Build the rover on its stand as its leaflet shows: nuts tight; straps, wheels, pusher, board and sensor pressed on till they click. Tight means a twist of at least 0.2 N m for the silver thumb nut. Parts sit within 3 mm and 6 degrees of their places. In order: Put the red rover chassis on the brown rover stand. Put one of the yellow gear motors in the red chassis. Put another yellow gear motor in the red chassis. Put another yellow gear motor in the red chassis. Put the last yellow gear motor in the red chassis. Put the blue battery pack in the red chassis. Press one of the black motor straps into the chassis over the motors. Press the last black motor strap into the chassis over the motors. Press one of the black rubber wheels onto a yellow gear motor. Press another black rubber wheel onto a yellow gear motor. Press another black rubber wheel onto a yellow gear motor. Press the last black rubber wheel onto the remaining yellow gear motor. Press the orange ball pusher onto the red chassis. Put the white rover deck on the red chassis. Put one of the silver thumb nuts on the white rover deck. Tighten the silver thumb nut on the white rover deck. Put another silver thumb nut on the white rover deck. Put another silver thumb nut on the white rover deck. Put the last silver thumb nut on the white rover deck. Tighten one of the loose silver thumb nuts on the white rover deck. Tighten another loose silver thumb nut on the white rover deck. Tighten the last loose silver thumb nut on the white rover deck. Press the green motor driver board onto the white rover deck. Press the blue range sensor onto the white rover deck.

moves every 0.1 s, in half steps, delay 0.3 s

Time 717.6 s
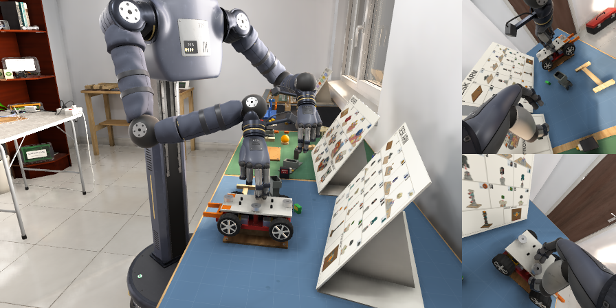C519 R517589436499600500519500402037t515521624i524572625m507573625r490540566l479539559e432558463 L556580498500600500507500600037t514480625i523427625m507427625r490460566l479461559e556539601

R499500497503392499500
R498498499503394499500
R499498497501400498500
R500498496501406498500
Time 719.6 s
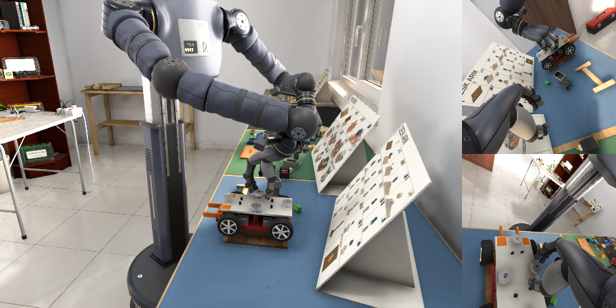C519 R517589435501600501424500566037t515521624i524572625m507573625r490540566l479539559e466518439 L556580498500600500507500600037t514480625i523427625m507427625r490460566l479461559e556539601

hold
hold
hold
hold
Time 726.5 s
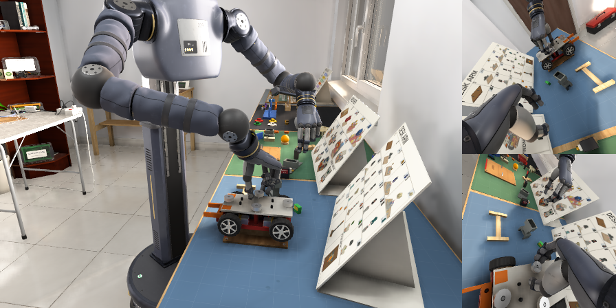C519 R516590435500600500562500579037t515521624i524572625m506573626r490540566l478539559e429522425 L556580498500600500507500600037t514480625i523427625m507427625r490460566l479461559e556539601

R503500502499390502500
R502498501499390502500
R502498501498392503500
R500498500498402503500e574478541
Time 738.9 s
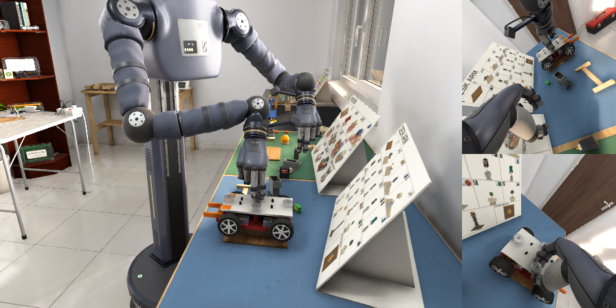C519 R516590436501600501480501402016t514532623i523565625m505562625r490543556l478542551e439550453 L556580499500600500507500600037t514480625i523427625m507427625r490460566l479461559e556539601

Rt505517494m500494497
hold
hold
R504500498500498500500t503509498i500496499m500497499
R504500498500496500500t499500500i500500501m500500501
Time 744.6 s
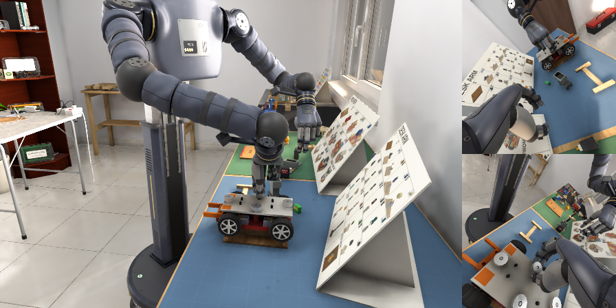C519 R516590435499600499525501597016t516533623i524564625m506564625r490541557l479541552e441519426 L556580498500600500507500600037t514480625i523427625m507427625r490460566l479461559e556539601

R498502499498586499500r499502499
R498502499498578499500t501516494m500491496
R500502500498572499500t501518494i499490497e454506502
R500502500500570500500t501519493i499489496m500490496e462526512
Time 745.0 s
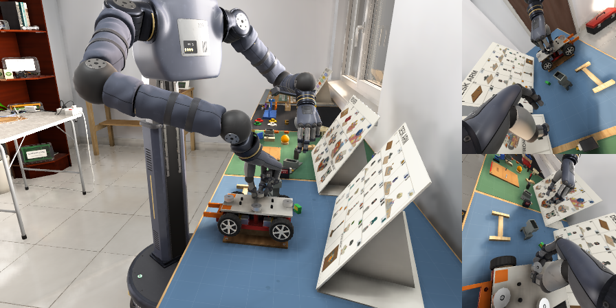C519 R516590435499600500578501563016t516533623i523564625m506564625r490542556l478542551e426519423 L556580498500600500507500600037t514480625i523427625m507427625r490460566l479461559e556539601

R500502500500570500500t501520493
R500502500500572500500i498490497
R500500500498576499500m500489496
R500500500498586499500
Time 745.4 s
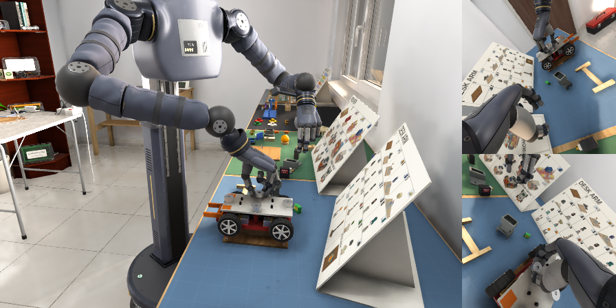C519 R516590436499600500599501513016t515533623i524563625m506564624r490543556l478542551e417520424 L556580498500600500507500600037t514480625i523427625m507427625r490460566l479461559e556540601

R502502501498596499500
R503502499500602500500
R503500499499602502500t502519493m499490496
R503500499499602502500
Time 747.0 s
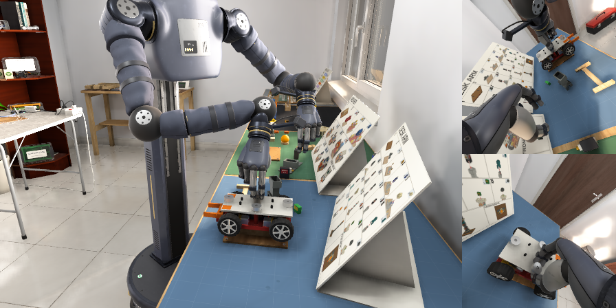C519 R517590436500600500473500404016t515532623i523563625m506563624r490543556l478542551e443549453 L556580498500600500507500600037t514480625i523427625m507427625r490460566l479461559e556539601

R500500500500498500500t500502500i500499500m500499500
R500498500500490500500t500499500i500501500m500501500
R498496499500478500500t500498500i500502500m500502500
R498496499500446500500t500497500i500503500m500503500e454486460
R498498499502412501500t500494500i500506500m500506500r500499501l500499501
R497500498502396501500t500493500i500506500m500507500r500499502l500500503
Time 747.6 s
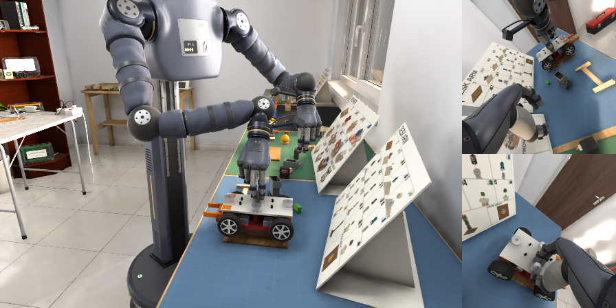C519 R517590436500600500479500402020t515530624i524565625m505564625r490543556l478542551e442549453 L556580498500600500507500600037t514480625i523427625m507427625r490460566l479461559e556539601

R497500501501392498500i500505500m501505500r500498506l500499503e411454438
R497498501501392498500r500499504l501498506
R497498501503392499500t500498501r500499507
R498500499503394499500r500499505l500500503e452432447
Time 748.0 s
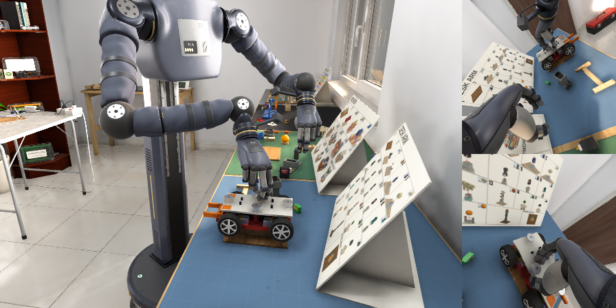C519 R516590436499600500542500409033t515523624i524571625m506571625r490542557l478541553e429545443 L556580498500600500507500600037t514480625i523427625m507427625r490460566l479461559e556540601

R499500497501398498500l500500502e477420446
R499498497502410497500
R500496496504424498500r500500501
R500498496503432499500l501500501
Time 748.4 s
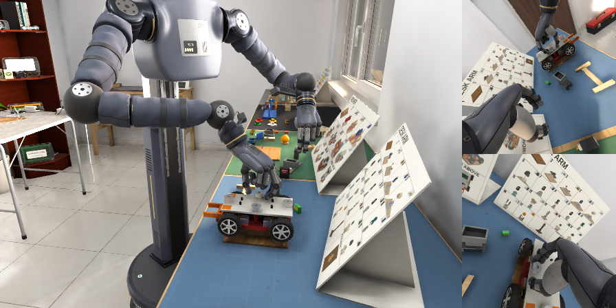C519 R516590436499600500595501468037t515521624i524572625m506572625r490540565l478540558e415532431 L556580498500600500507500600037t514480625i523427625m507427625r490460566l479461559e556539601

R502498497500434500500
R502498497501434498500
R502498497501434498500
R503498499500426500500
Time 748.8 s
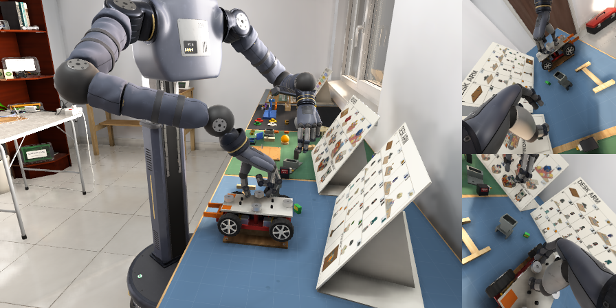C519 R516590435499600500597501524037t515521625i524572625m506572625r490540566l479539559e417519423 L556580498500600500507500600037t514480625i523427625m507427625r490460566l479461559e556539601

R502500501500410500500
R502500501502400501500
R504498500502394501500
R504498500500392500500e614486528
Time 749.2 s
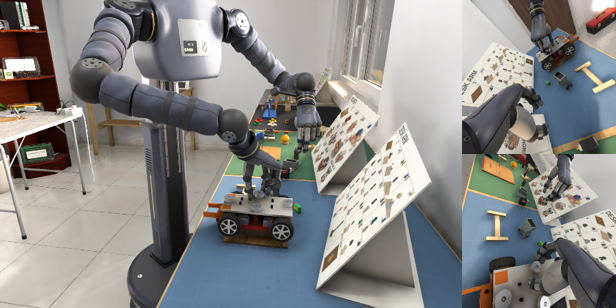C519 R516590435500600499570501571037t515521625i524572625m506572625r490540566l479539560e425519423 L556580498500600500507500600037t514480625i523427625m507427625r490460566l479461559e556539601

R502500501500392500500
R500500500497392501500e609478541
R500500500497392501500
R501500498497408501500
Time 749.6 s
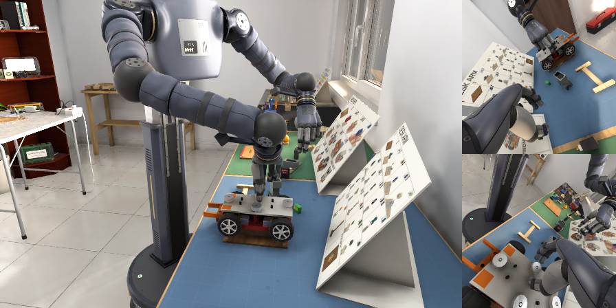C519 R517590435501600501488499599037t515521625i524572625m506572625r490540566l479539560e452518430 L556580498500600500507500600037t514480625i523427625m507427625r490460566l479461559e556539601

R501502498498442503500
R499504497498472503500
R498502499497490501500
hold
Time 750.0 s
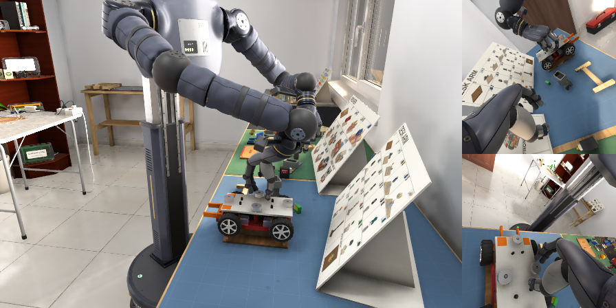C519 R517590436501600501433500575037t515521625i524572625m506572625r490540566l479539560e465515436 L556580498500600500507500600037t514480625i523427625m507427625r490460566l479461559e556539601

hold
hold
hold
hold
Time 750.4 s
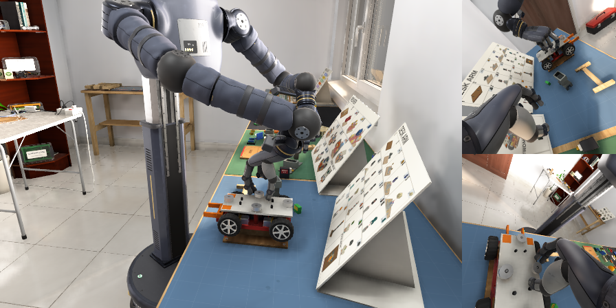C519 R517590435500600500428500569037t515521625i524572625m506572625r490540566l479539560e467515438 L556580498500600500507500600037t514480625i523427625m507427625r490460566l479461559e556539601

hold
Rt500509500i500493501m500492501
R501500498t500512500i500489501m500489501
Rt500504499i500499500m500499500
R500500500500502500500t501514496i499495498m500494497r500500498l500500498
R500500500500508500500t502521492i498490496m499489495r500500497l500500497e500494496
R500500500500516500500t503528489i498486495m499485494r500500497l501500497
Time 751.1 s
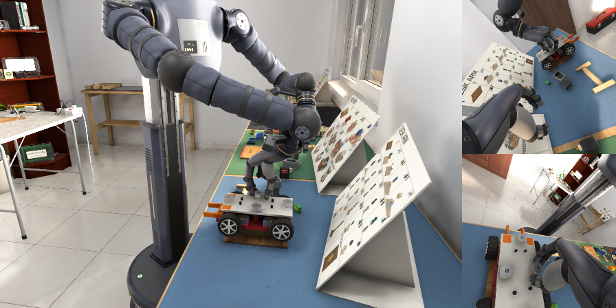C519 R517590435500600500428500569021t515530625i524566626m507566626r490540566l479539560e468515438 L556580498500600500507500600037t514480625i523427625m507427625r490460566l479461559e556539601

R498500499500532500500t503528488i498486495m499486494r500500497l501501497
R498500499500550500500t503528488i498485495m500485494r500500497
R498500499501572498500r500500497l500500498
R498500499501592498500t503526489i498486496m500486494r500500497l500500498e419512455
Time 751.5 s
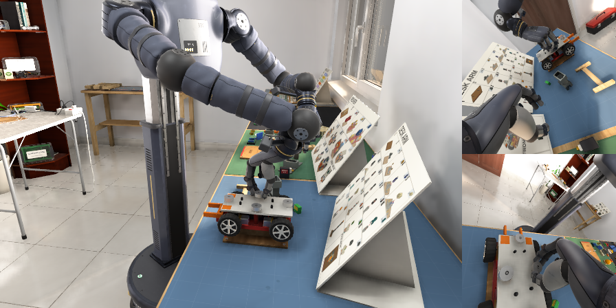C519 R517590435500600500435500576016t515534623i523565625m506565625r490540563l479539557e467514438 L556580498500600500507500600037t514480625i523427625m507427625r490460566l479461559e556539601

R498500499500600500500t503524490i498487496m499487494l500500498
R498500499500602500500t503523491i498488496m499488495r500501497l500501498
R498500499499604497500t503521492i498489497l500501498e387508466
R498500499499602497500t502520493m499489496r500501498
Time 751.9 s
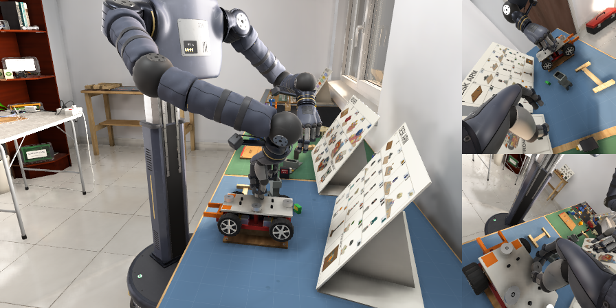C519 R517590435500600500488500599016t515534623i524564625m507565625r490540560l479540554e455516431 L556580498500600500507500600037t514480625i523427625m507427625r490460566l479461559e556539601

R500500500501596498500t502519493i499490497m499490496r500501499l500501499
R500502500500590500500r500501499e427486486
R500502500498580499500t501518494m500491497r500501499
R500500500498572499500r500501499
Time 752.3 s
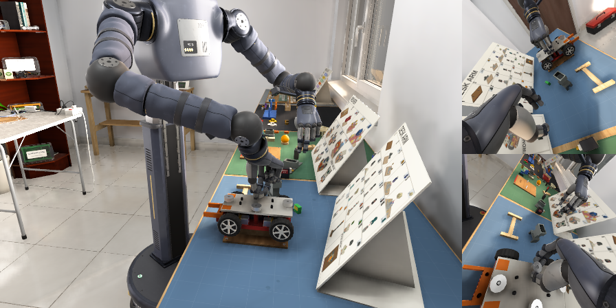C519 R516590435499600500560500580016t516533623i523565625m506564625r490541557l478541552e433518424 L556580498500600500507500600037t514480625i523427625m507427625r490460566l479461559e556539601

R500500500501568498500e465510504
R501502503501568498500e461546521
R501502503500572500500t501518494i498492498m500492497r499501500e464576539
R502502501500576500500t502517494i498493498e476586551
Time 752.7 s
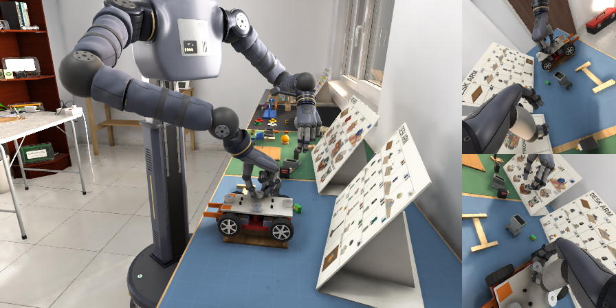C519 R516590435499600499594501533016t516533624i524564625m506564625r490542556l478542551e421515421 L556580499500600500507500600037t514480625i523427625m507427625r490460566l479461559e556539601

R502502501500586500500
R503502499499596502500m500493497
R503502499499602502500
R503502499497604501500
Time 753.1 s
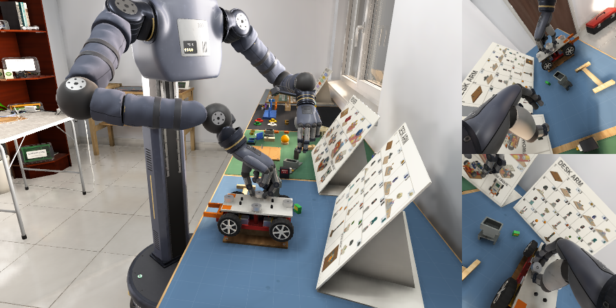C519 R516590436500600501598500479016t515533624i524564625m506564625r490543556l478542551e413529429 L556580498500600500507500600037t514480625i523427625m507427625r490460566l479461559e556539601

R503502499499606502500
R503502499499606502500e584544561
R503502499499604502500t503519493m500493497
R503502499500600504500e593518555
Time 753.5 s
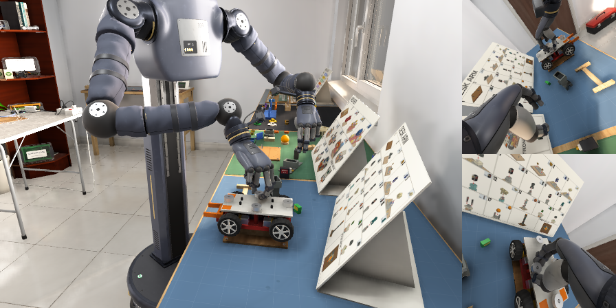C519 R516590436501600500556500417017t515532624i523564625m506564625r490543556l478542551e420543440 L556580498500600500507500600037t514480625i523427625m507427625r490460566l479461559e556539601

R501502498500568504500
R501500498498528503500
Rt504520493i499492498m500492497
hold
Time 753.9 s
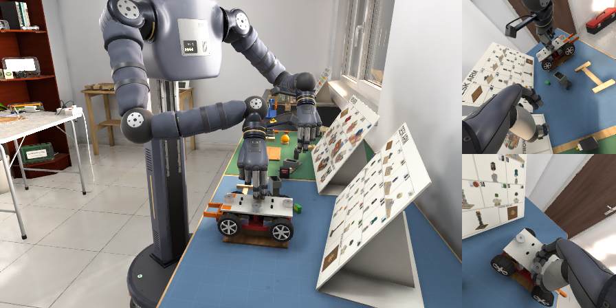C519 R517590436501600500482500402017t514532624i523564625m506564625r490543556l478542551e440551455 L556580499500600500507500600037t514480625i523427625m507427625r490460566l479461559e556539601

R500502500
hold
hold
hold
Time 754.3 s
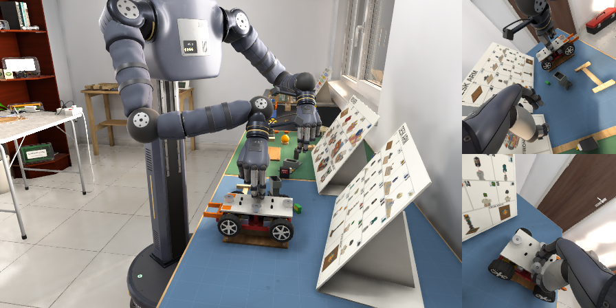C519 R517590436501600499479499402016t514532624i524564625m506564625r490543556l478542551e441551455 L556580498500600500507500600037t514480625i523427625m507427625r490460566l479461559e556539601

hold
R500502500502498501500t502512496i499495498m500495498
R500502500502496501500t500502500i500499500m500499500
R500500500502490501500t500499500i500501500m500501500
R500498500501478503500t500498500i500503500m500503500e486492480
R500498500501446503500t500498500i500504500m500504500
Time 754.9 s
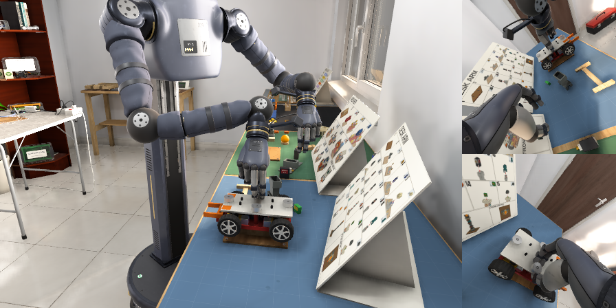C519 R517590436501600499480499402017t514532624i524564625m506564625r490543556l478542551e441551455 L556580498500600500507500600037t514480625i523427625m507427625r490460566l479461559e556539601

R498498499502412501500t500494500i500507500m500506500r500499501l500499501
R496500500502398501500t501492500i500506500m500505500r500500503l500500503e412464437
R494502501502394501500t501492500m500504500r500498506l501498505
R496502502502394501500t500496500r500499503l501499503
